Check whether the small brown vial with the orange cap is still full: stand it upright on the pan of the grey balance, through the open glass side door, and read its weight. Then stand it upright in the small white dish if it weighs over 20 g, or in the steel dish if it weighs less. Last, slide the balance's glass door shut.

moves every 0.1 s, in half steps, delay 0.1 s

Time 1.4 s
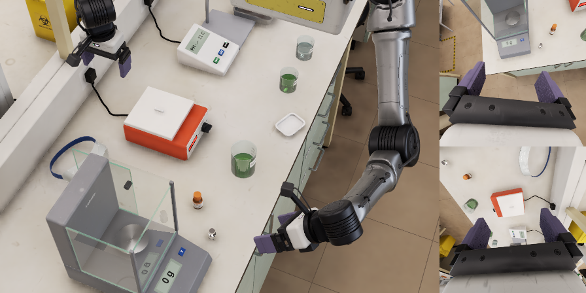C552 R430802547500600500408500540094e412705608 L528822439427564523556537574094e604815494

hold
B501500499
B502500497
B504500494
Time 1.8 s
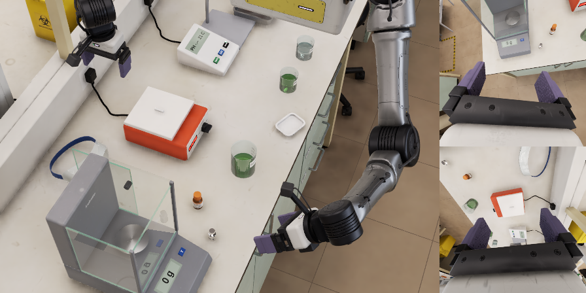C552 R430802547500600500408500540094e412705609 L528822438427564523556537574094e604815494

B506500490
B508500487
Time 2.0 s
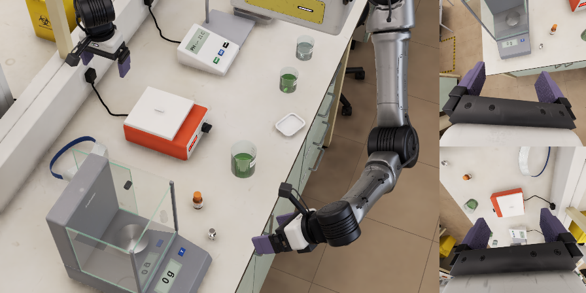C552 R429802547500600500409500541094e411705609 L525822438427564524557537573094e602815492

B509500486
B510500485
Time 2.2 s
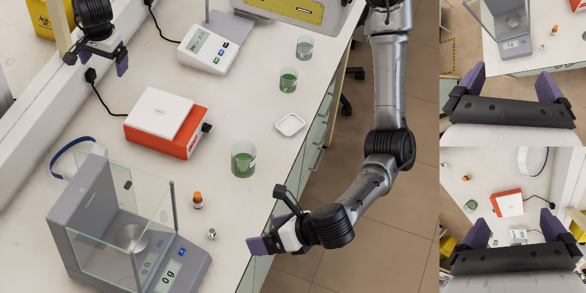C552 R428802548500600500410500543094e411705610 L522822437428564525558537572094e599815489

B510501484
B510501484
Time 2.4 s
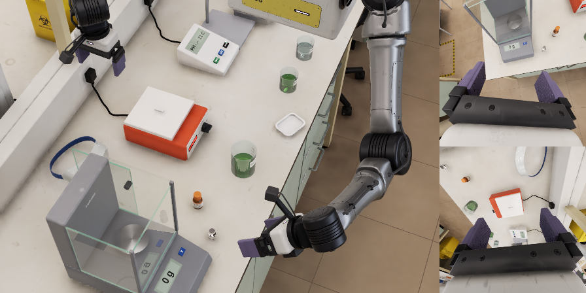C552 R425802549500600500411500545094e410705612 L517822435428564527560537571094e596815486

B509500486
B508500488
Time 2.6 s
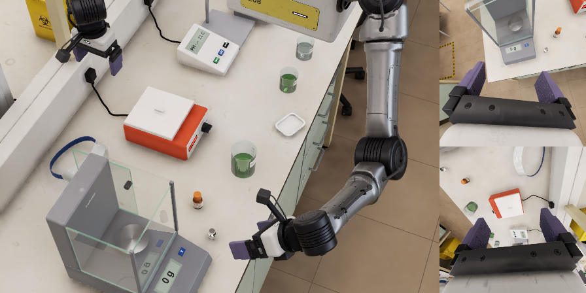C552 R424802550500600500412500547094e410705613 L514822434429564528561537569094e593815483

B507501490
B505501493
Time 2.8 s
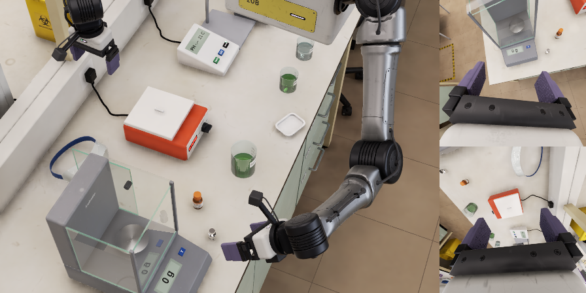C552 R423802550500600500412500548094e410705613 L510822433429564530563537568094e591815481

B502500496
hold
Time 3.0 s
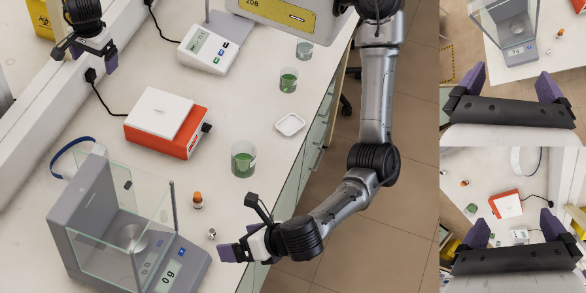C552 R422802550500600500413500549094e410705614 L509822433430564530563537568094e590815480

hold
B501500499
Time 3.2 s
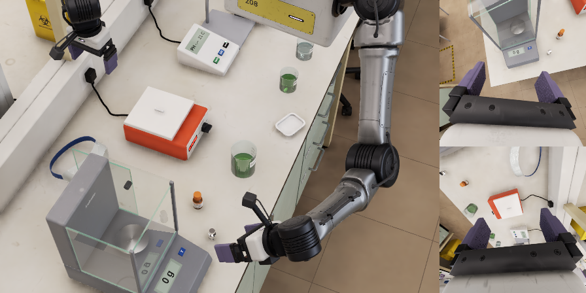C552 R422802551500600500413500549094e410705614 L508822433430564530563537568094e590815481

B502500497
B503500496
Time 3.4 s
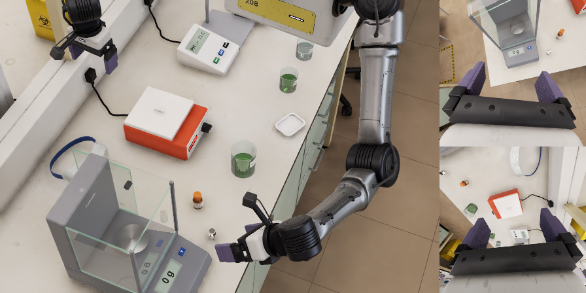C552 R422802551500600500413500549094e410705614 L508822433430564530563537568094e589815480

B503501496
B503501496
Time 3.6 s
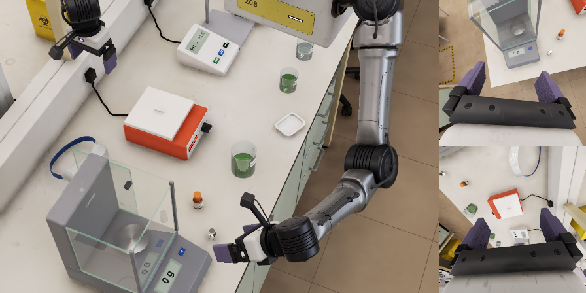C552 R421802551500600500413500550094e410705614 L507822433430564531564537567094e588815479

B503500495
B503500494
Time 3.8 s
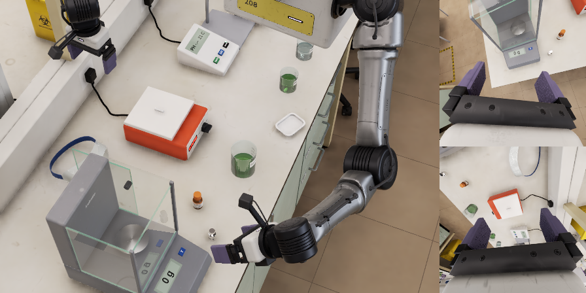C552 R421802551500600500414500550094e410705615 L506822432430564531564537567094e587815478

B504501494
B505501493
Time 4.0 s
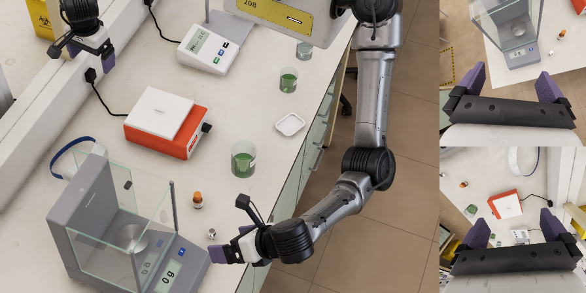C552 R420802552500600500414500551094e410705615 L504822432430564532565537566094e586815477

B505500493
B505500492
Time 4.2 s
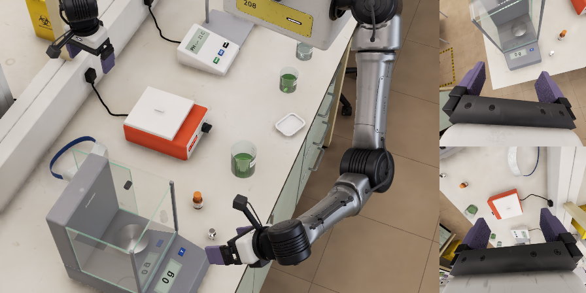C552 R420802552500600500415500552094e409705616 L502822431431564533566537566094e584815476

B505501492
B505501492
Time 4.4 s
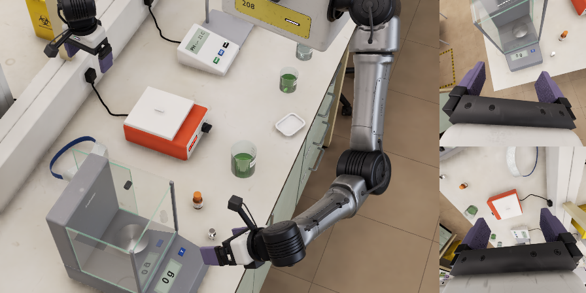C552 R419802553500600500415500553094e409705616 L499822431431564534566537565094e583815475

B505501492
B506501491
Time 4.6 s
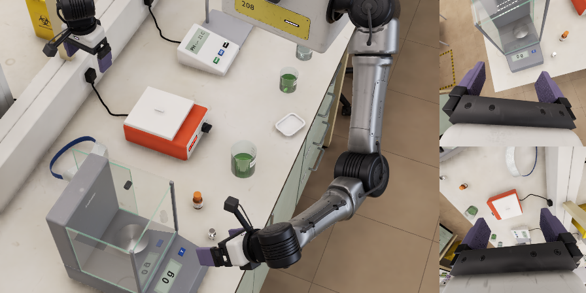C552 R418802553500600500416500554094e409705617 L497822430432564534567537564094e581815473

B506501491
B506501491
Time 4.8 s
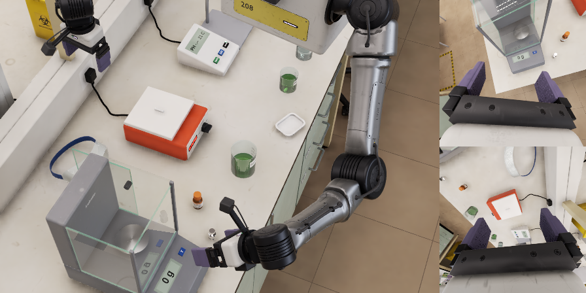C552 R417802553500600500416500555094e409705617 L495822430432564535568537563094e579815471

B505501491
B505501491
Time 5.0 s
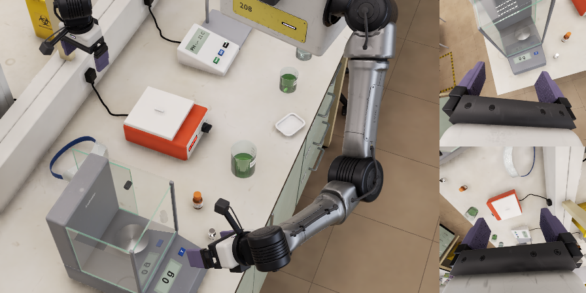C552 R416802554500600500417500556094e409705618 L492822429432564536569537562094e577815470

B505501492
B505501492
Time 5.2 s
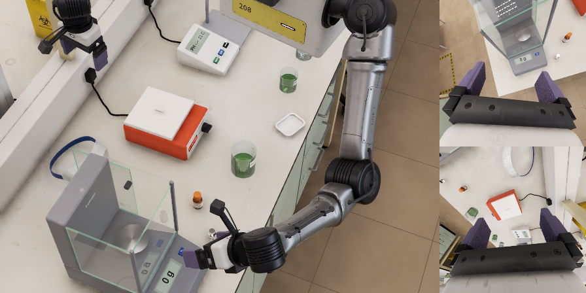C552 R415802555500600500418500557094e409705619 L490822429433564537570537561094e575815469

B505501492
B505501493
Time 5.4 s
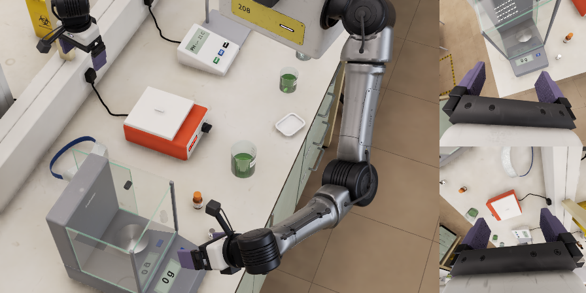C552 R415802555500600500419500558094e409705619 L488822429433564538570537561094e574815467

B504501493
B492498512
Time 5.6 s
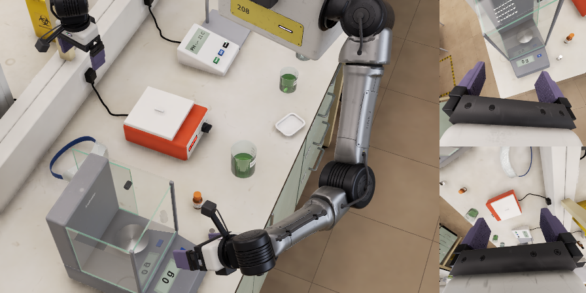C552 R414802555499600500419500559094e409705619 L486822428434564538571537560094e572815466

B485496524
hold
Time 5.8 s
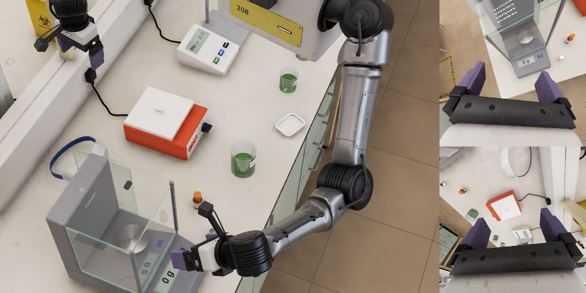C552 R415802554499600499418500557094e409705618 L489822428433564537569538561094e577815470

hold
hold
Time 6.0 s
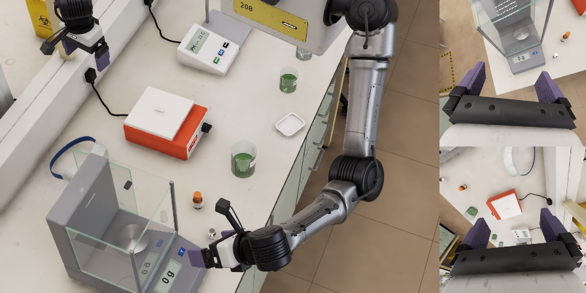C552 R417803554500600500417500555094e409705618 L495823430432564536568537563094e579816471

hold
hold
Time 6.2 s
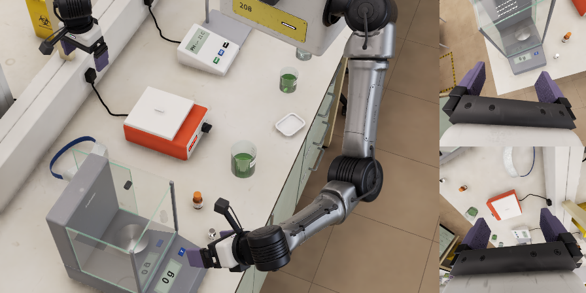C552 R417802554500600500417500556094e409705618 L494822430432564536568537563094e578815471

hold
hold
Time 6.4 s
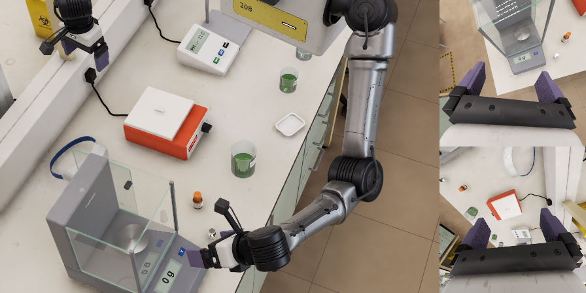C552 R417802554500600500417500556094e409705618 L494822430432564536568537563094e578815471

hold
hold
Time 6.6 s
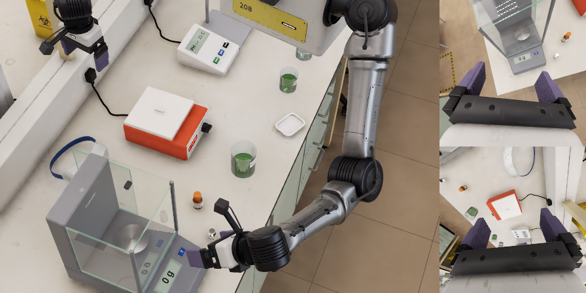C552 R417802554500600500417500556094e409705618 L494822430432564536568537563094e578815471

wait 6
L499512517492498499497
L495526538482496500500
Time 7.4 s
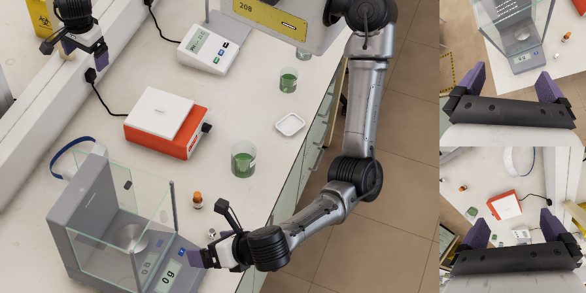C552 R417802553500600500417500556094e409705618 L493824432432566532568540562094e579816472

L494542560473492502491
L494550570469490503484
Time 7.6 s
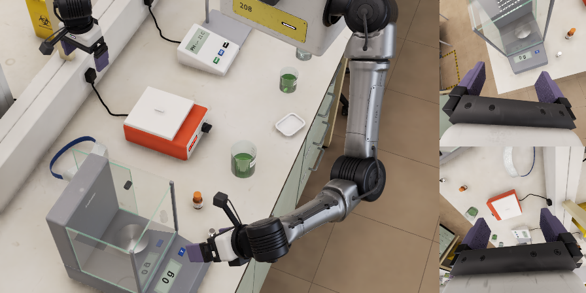C552 R417802554500600500417500556094e409705618 L493827436431568526566544560089e583821476

L496558579467490504500
L496560585468490509491
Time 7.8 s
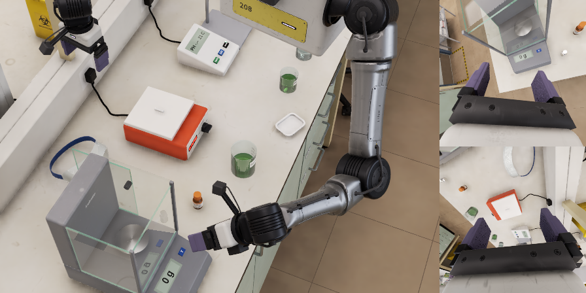C552 R417802554500600500417500556094e409705618 L492834447429569513563554556074e588827483

L499562585472490516500
L501564585477490522494
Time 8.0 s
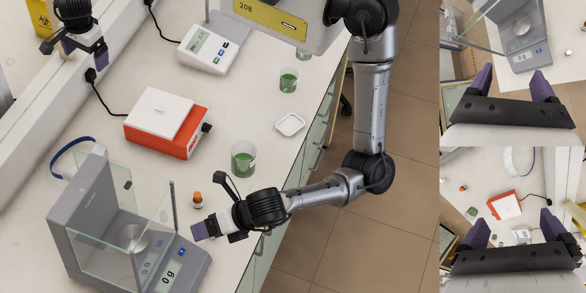C552 R417802554500600500417500556094e409705618 L492839453426567505559561553071e593833492

L507566583485488526500
L511562578493488532495
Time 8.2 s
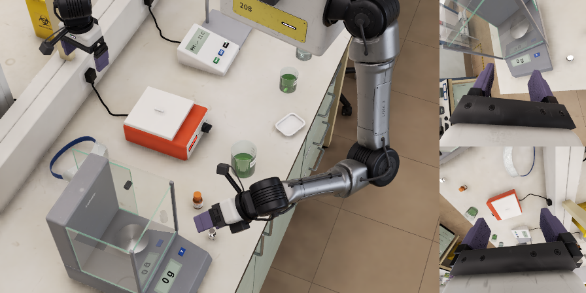C552 R417802554500600500417500556094e409705618 L493847464418557497548571551061e598839503

L513558568503490534500
L517550557511494535497
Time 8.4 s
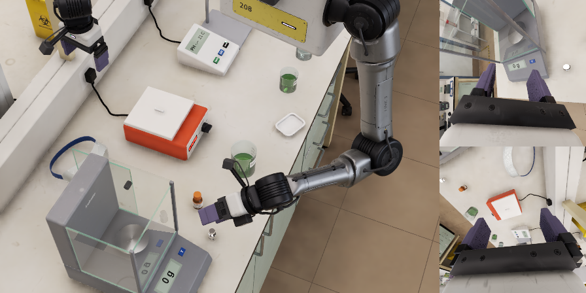C552 R417802554500600500417500556094e409705618 L494852469413549495540575553060e603842514

L515542545516494534500
L517538538520494533497
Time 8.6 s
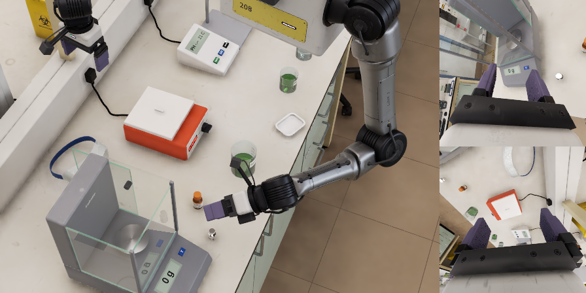C552 R417802554500600500417500556094e409705618 L496857475407536496527576559054e607843521

L514534535525492529500
L515530530526492525500
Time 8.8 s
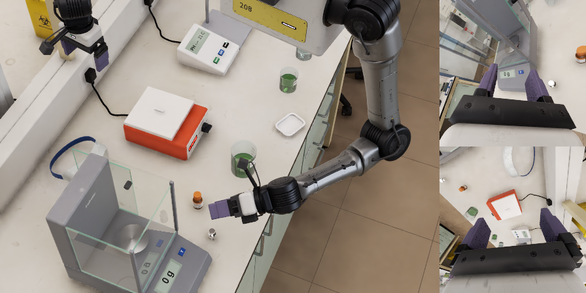C552 R417802554500600500417500556094e409705618 L498860478404529496520574565054e610843525

L510526528529492522500
L510524528531492521496
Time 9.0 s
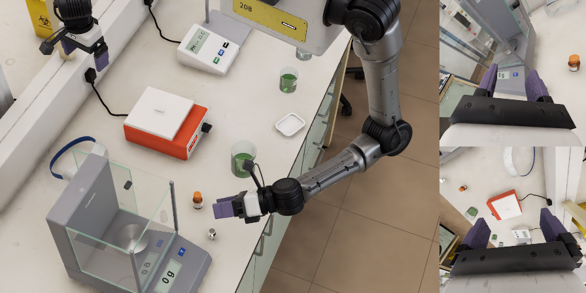C552 R417802554500600500417500556094e409705618 L499863481402520496510566575050e610844530

L505522530533492517500
L503520531535490510500
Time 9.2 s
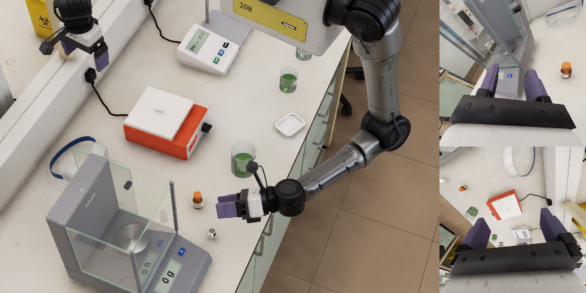C552 R417802554500600500417500556094e409705618 L500866485401515495504557582050e610845535

L499520533535490504500
L496518535536490499500
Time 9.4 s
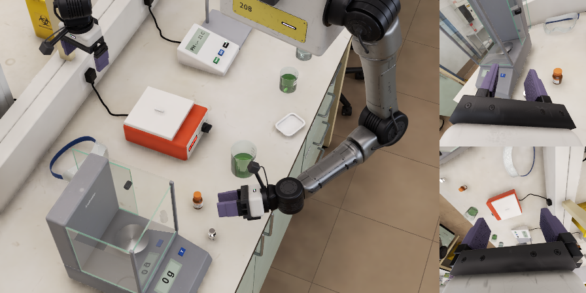C552 R417802554500600500417500556094e409705618 L500868488401515493501546589050e609845539

L491516539533488493500
L488514539532488488500
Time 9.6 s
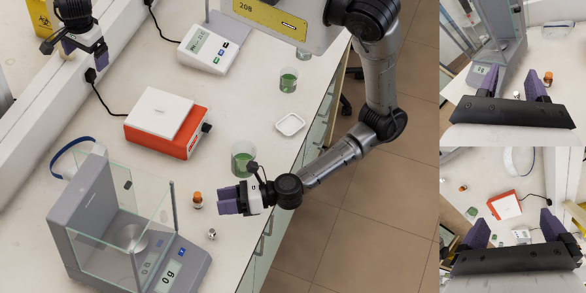C552 R417802554500600500417500556094e409705618 L499869491402517491499538593050e610845541

L487514543530488483500
L482512541529490478500
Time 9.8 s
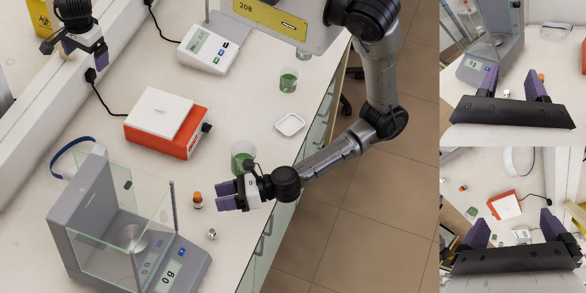C552 R417802554500600500417500556094e409705618 L497870495404524490497527596050e610845543

L482510541526488475500
L481510540525488474500
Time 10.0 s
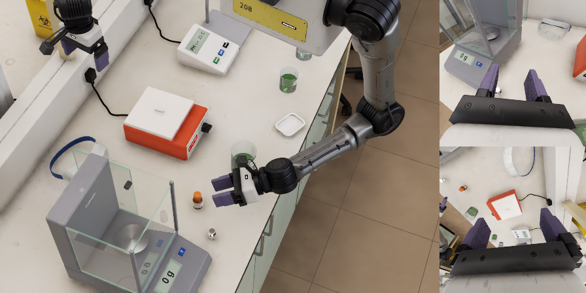C552 R417802554500600500417500556094e409705618 L495872501407536488494517598050e606845551

L480510541524490472500
L480510538519492470500
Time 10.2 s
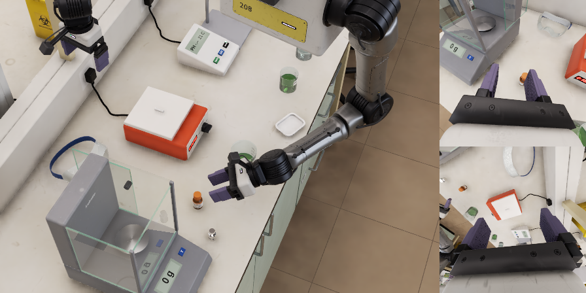C552 R417802554500600500417500556094e409705618 L494872504410543489492511599050e599845559

L483508535518492472500
L486506533515492474500
